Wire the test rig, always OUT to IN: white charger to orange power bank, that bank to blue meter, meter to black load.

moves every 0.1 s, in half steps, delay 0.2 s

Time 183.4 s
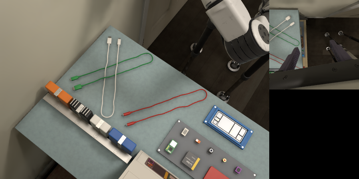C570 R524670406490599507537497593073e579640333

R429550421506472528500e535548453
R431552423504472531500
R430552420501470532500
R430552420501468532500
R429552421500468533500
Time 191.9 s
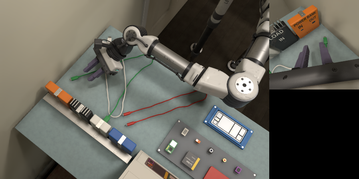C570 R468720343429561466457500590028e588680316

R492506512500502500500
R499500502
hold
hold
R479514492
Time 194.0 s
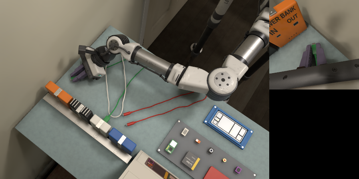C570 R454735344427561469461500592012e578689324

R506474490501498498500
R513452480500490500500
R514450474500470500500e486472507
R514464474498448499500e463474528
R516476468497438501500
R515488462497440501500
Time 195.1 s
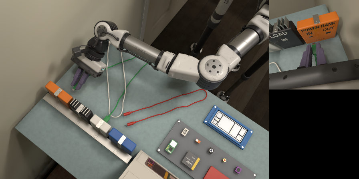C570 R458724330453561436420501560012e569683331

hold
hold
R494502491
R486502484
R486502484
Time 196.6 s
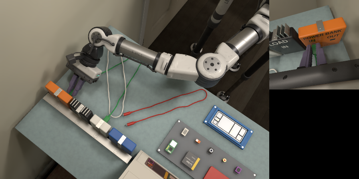C570 R455725325454562436420501559012e567683333

hold
hold
R500500500500500500518
hold
hold
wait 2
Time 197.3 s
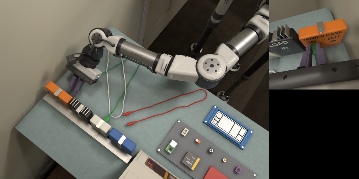C570 R455725325453560436420501559012e568683332

hold
R506486509
R517464525
R525454539501508498500
R529462547502524497500
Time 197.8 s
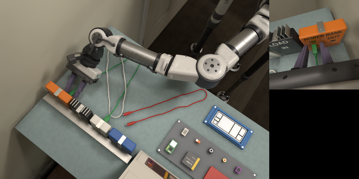C570 R455724326453560436420501559030e568683332

R532478547506540494500
R530490543507552493500
R525494539506560490500
R521496537506562490500
R520498536505562492500
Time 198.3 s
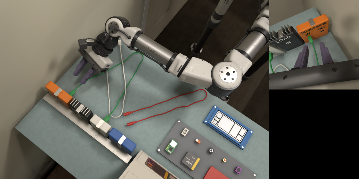C570 R463716337440564452438501579030e578679323

R518500535504562493500
R517500532503562492500
R518500531502562494500
R518500531500564496500
R517502530500564496500
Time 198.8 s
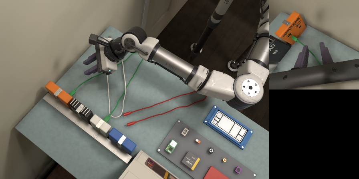C570 R468715347430571493491501600030e592679314

R516504531501562498500
R517504530501562498500
R518504528500562500500
R517504530501562503500
R517508532503562502500
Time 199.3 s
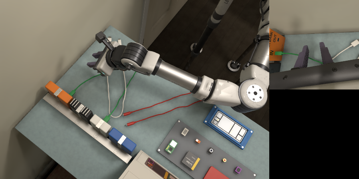C570 R473716355440574532547501588030e595684313

R517508532505562503500
R517508532504562505500
R519510533505562503500
R520512536506562502500
R521516537508562503500
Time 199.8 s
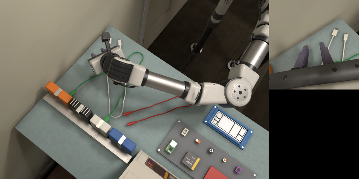C570 R478718364466571562588500548030e586691318

R523518538508554503500
R522518540504540500500
R518514531503524499500
R509508515
R501502503500502500500
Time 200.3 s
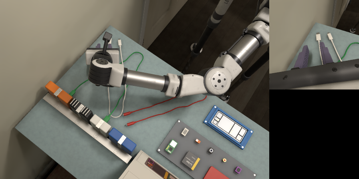C570 R484722374501566575600500499030e573693329

R500500500
hold
R502508511
R505522529
R509534541
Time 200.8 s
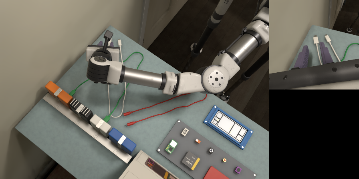C570 R485723376505566575600500494030e572694330

R508542543
R506542535
R502536523
R502524511
hold
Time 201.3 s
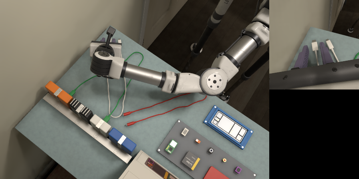C570 R487732386505566575600500494030e574700330

R500502500
hold
hold
R500502500
R500506500
hold
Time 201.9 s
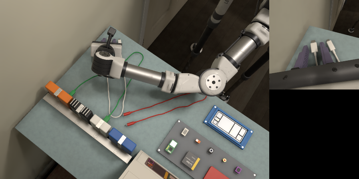C570 R487735387504566575600500494030e574702331

hold
R499502502500500500470
R500502504
R500500504
hold
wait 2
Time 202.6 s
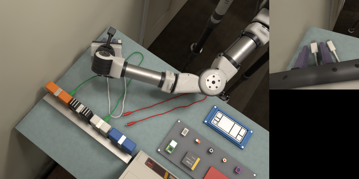C570 R487735388504566575600500494026e574702331

hold
hold
R494474491500496500500
R486448481500488500500
R479444473500470500500
R476454468500452500500
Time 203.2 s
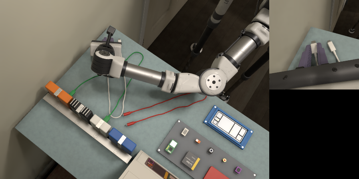C570 R486732386503566575600500496016e574701331

R473466464500442500500
R472476466500440500500
R472484466502438501500
R474490467502440501500
R474494467500440500500
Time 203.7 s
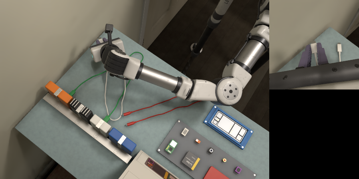C570 R479722378468566568590500543016e584697321

R474496467500440500500
R476498468500440500500
R476500468501440498500e513464487
R476500468501438498500e500472496
R476502468500438500500e492482502
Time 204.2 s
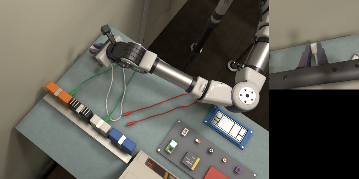C570 R472720368436566540553501585016e594691314

R474502469500438500500e476490511
R474502469500438500500e468498517
R474504467500438500500e458504525
R473504464498438499500e451508533
R473504464498438499500e445502538
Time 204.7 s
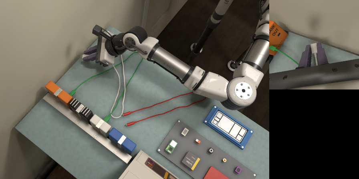C570 R465720360424565499499500600016e590687316

R473506464498438499500
R470506462498438499500
R469508459500438500500
R465510454500440500500
R462512452499444497500
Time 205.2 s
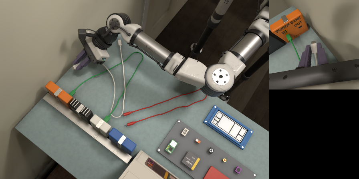C570 R457722349439565455441500581016e571687330

R465514454499464497500
R471516460
R483512475500498500500
hold
hold
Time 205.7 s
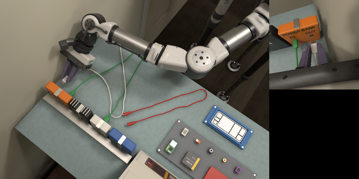C570 R449725338454565440422501562016e561686341

hold
R495502490500500500500
R489502481499500502500
R489500484
R491500487
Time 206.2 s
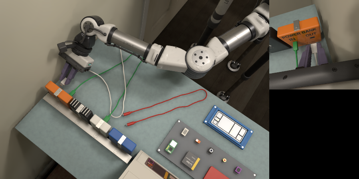C570 R447725336453565440422501562016e560687342

R490500489
R490500486
R489500484
R487500482
R488500485498500503500
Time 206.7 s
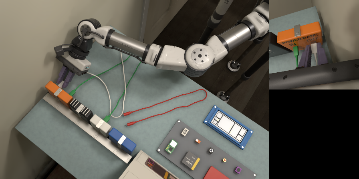C570 R446725334454565440421501562016e559686343

hold
R498500496
R502500501
hold
R502500501
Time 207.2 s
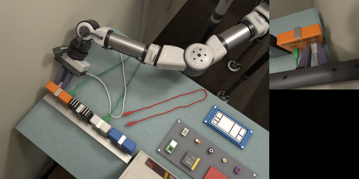C570 R445725333453564439421501562016e559686343

hold
hold
R502500501500500500512
hold
hold
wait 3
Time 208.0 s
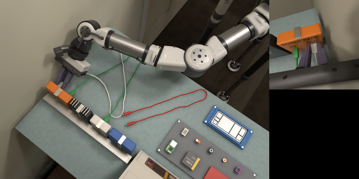C570 R445725333453564439422501562026e560687343

R507488507
R519466522
R536454537500510500500
R550464544498526499500
R556478543499542497500
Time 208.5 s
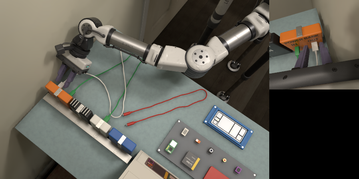C570 R447722335453564439421500562028e561685341

R553490539501554498500
R548496536500560500500
R545500534500562500500
R541500533503562499500
R538500529503562499500
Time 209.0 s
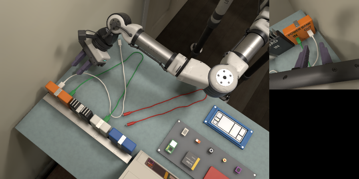C570 R462716347431564466457501590028e582686320

R538502529500562500500
R537502528500562500500e560496469
R537504528503562499500e551492476
R536504525503562499500
R535504527502562501500
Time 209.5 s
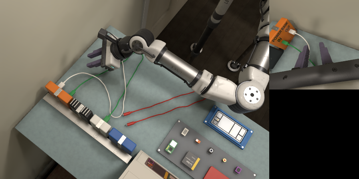C570 R471716355424564504507501600028e596687312

R535504527502562501500
R537506528500562500500
R537506528500562500500
R538508529502562501500
R540512530502562501500
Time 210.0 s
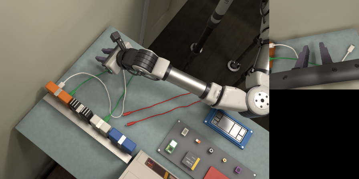C570 R481717362439565545560501580028e603690310

R542514531500562500500
R544518535498560499500
R545520534498552499500
R543522532500538500500
R531516522500522500500
